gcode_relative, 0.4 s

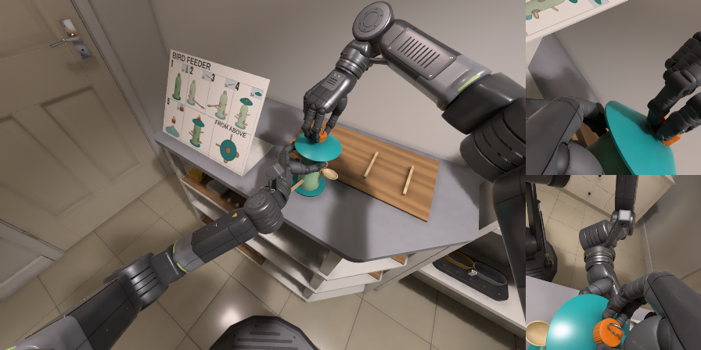R 552 -128 198, 0 0 -100, -58 82 0, 23, tips 15 28 124, 24 66 125, 6 66 125, -10 40 63, -21 40 58. L 550 -121 128, 44 -90 -5, -90 -44 0, 62, tips 15 -7 124, 24 -84 126, 6 -84 125, -10 -43 56, -22 -42 51. Base. Camera 143 1 507, 66 2 -75, 3 -100 0

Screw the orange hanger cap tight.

T1 G91 G1 X0.2 Y-0.4 Z-0.4 A-0.1 B-0.4 C-24.0 S8.2
T1 M100 (index) 0.1 -0.7 -0.9
T1 M100 (ring) 0.1 0.0 -4.4
T1 M100 (little) -0.3 -0.3 -2.7
T2 G91 G1 X0.0 Y0.1 Z0.0 A0.0 B0.0 C0.0 S47.6
